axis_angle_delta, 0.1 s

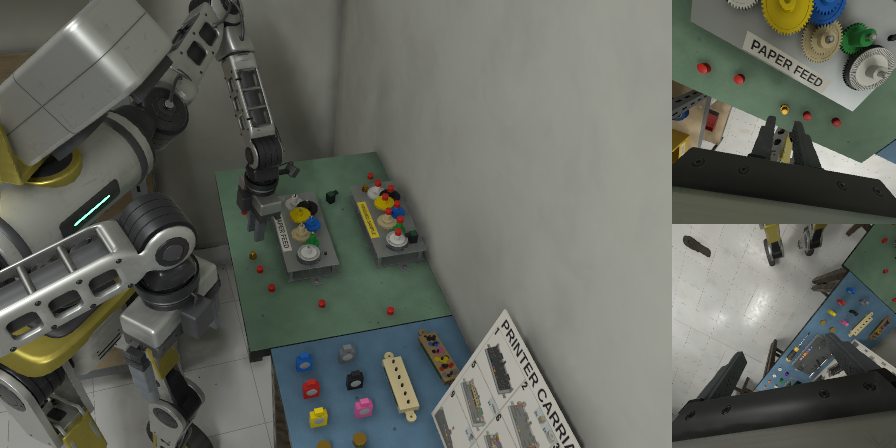R 379 -140 437, 0 0 -100, 0 100 0, 110. L 142 371 78, -7 -11 -99, 84 -54 0, 24. Base. Camera 733 -484 1129, -30 64 -70, 88 47 5

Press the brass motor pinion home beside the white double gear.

right position: 0.0 0.0 0.0
left position: -0.3 -0.7 -2.3; rotation: -0.26 0.20 -0.95 4.9
base: 0.0 0.0 0.0
